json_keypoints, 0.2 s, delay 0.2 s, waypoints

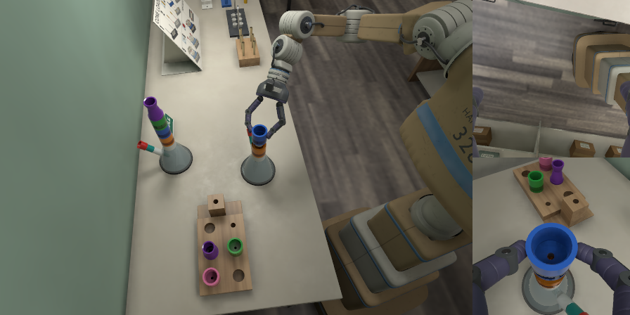R 391 -379 232, 55 55 -63, 71 -70 0, 39, tips 0 -28 145, 0 27 146. L 335 463 528, 0 0 -100, 0 -100 0, 126, tips 0 75 146, 0 -74 147. Base. Camera 594 71 888, -14 -51 -85, -94 34 -5
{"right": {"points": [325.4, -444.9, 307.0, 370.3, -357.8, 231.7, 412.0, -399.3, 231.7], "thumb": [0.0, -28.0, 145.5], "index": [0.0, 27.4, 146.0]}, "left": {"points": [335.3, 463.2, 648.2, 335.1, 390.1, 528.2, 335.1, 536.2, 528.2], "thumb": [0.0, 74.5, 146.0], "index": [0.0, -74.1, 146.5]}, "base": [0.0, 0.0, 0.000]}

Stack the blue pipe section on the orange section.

{"right": {"points": [324.9, -444.6, 284.8, 375.4, -362.7, 209.8, 406.9, -394.4, 209.7], "thumb": [0.0, -8.5, 139.5], "index": [0.0, -1.6, 135.8]}, "left": {"points": [335.7, 464.1, 648.0, 335.6, 391.0, 528.1, 335.5, 537.1, 528.0]}, "base": [0.1, -0.5, 0.000]}
